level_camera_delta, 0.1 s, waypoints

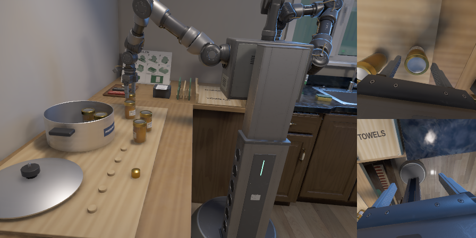R 570 174 1479, 0 100 0, 100 0 4, 110. L -257 403 1344, 0 100 0, 25 0 97, 78. Base. Camera 508, 2 37 93, 100 -7 0

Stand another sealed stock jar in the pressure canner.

R501499499 L501503500501500500468 B500500500
